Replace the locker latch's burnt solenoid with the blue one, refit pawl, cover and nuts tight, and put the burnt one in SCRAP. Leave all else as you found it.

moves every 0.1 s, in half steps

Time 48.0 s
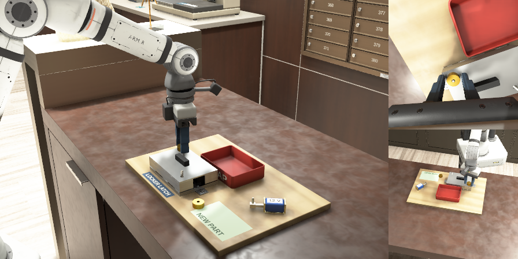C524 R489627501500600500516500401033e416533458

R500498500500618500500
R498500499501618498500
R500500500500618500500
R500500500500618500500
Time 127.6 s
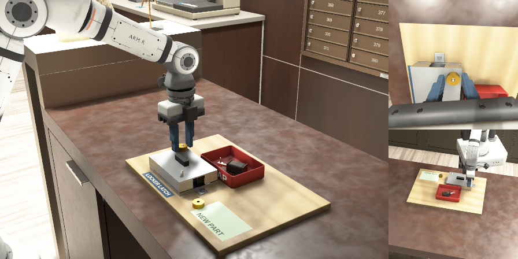C524 R489627501500600500571501571034e416533458

R500500500502380501500
R500500500500380500500
R500500500500382500500
R500498500502390501466
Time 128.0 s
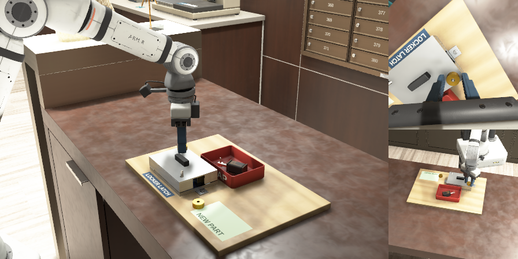C524 R489627501500600500489500599034e416532458

R501498498502432501500
R500500500500476500500
hold
hold
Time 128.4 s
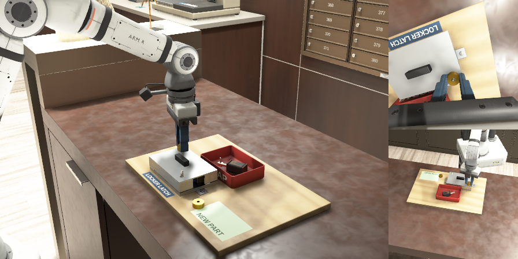C524 R489627501500600500469500595022e416532458

hold
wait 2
R500500500500550500500
R500500500500600500500
R500500500498616499500
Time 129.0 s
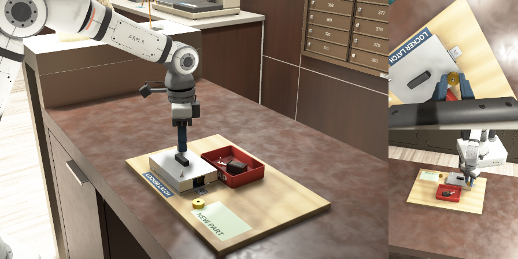C524 R489627501500600500506500600022e416532458

R500500500498618499500
R500500500498620499500
R500500500498618499500
R500500500498618499500
